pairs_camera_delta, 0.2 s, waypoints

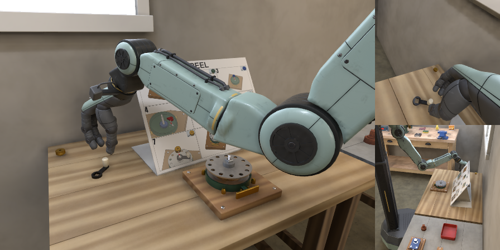R -219 50 649, -3 92 38, -80 -24 54, 34, tips 20 28 149, 30 81 150, 8 81 150, -13 49 80. Base. Camera 365, 1 -93 -37

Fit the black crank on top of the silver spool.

position x=-3 y=+11 z=+12 rotation rx=+0.5 ry=-0.1 rz=+0.7 grip=-9 thumb thumb_x=+0 thumb_y=+8 thumb_z=-2 index index_x=+0 index_y=-4 index_z=-1 middle middle_x=+0 middle_y=-3 middle_z=-1 ring ring_x=+0 ring_y=+0 ring_z=-2 | base forward=+0 left=+0 turn_left=+0.0
